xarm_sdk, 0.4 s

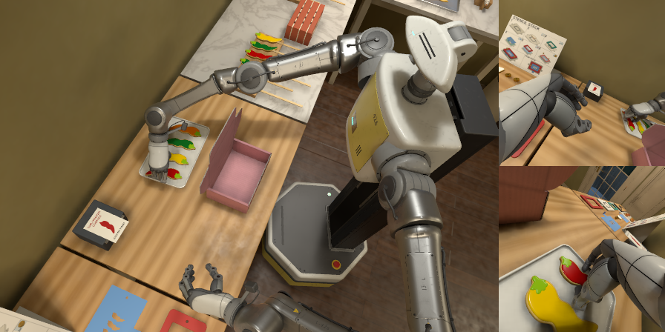R 735 24 7, -1 2 -100, -2 100 2, 20, tips 15 24 121, 17 74 123, 6 47 81, -10 43 71. L 570 405 209, 21 -79 -58, -97 -26 0, 30, tips 15 -27 134, 25 -74 136, 6 -73 135, -11 -75 131. Base. Camera 533 596 1145, -8 -48 -87, -99 -2 11
right.set_servo_cartesian([735.5, 23.8, 6.7, 179.0, -0.4, -178.9])
right.set_gripper_position(165)
right.move_thumb(15.5, 24.4, 121.4)
right.move_index(17.5, 74.4, 122.9)
right.move_middle(6.5, 47.0, 80.6)
right.move_ring(-10.3, 43.3, 70.9)
left.set_servo_cartesian([570.0, 405.5, 209.4, 180.0, -54.9, -74.9])
left.set_gripper_position(244)
left.move_thumb(14.7, -27.4, 134.4)
left.move_index(24.6, -73.6, 135.9)
left.move_middle(6.3, -73.2, 135.3)
left.move_ring(-11.2, -74.5, 131.3)
base.move(0.0, 0.0, 0.0)

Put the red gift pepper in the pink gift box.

right.set_servo_cartesian([734.3, 23.1, 0.1, 179.0, -0.5, -178.8])
right.set_gripper_position(105)
right.move_thumb(16.6, 29.2, 122.5)
right.move_index(18.1, 69.0, 124.0)
right.move_middle(6.5, 47.8, 80.2)
right.move_ring(-10.4, 43.3, 70.9)
left.set_servo_cartesian([570.5, 405.5, 209.2, 179.9, -54.8, -74.8])
left.set_gripper_position(243)
left.move_thumb(15.0, -28.0, 134.1)
left.move_index(24.6, -73.2, 135.4)
left.move_middle(6.3, -73.2, 135.4)
base.move(-0.1, -0.1, 0.0)
